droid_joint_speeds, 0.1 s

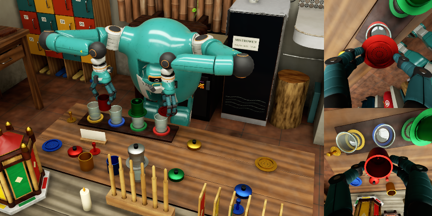R joints 114 70 -69 124 103 -92 -3, 413 -148 929, 1 0 -100, 12 99 0, 48, tips 0 -33 145, 12 32 147, -12 33 147. L joints 111 69 -71 138 -82 86 -51, 349 135 888, 1 -1 -100, -82 -57 0, 64, tips 0 42 145, 12 -38 147, -12 -39 147. Torso joints 384. Base. Camera 1580 525 1723, -80 -27 -54, -31 95 -2

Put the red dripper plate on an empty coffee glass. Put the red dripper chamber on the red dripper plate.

[-0.01, 0.01, 0.00, -0.01, 0.00, 0.00, -0.02, 0.73, 0.000, 0.000, 0.000, 0.000, 0.000, 0.000, 0.000, 0.000, 0.000, 0.02, -0.32, -0.05, -0.32, -0.08, 0.05, -0.01, 0.61, 0.000, 0.000, 0.000, 0.000, 0.000, 0.000, 0.000, 0.000, 0.000, 0.000, 0.000, 0.000, 0.00]
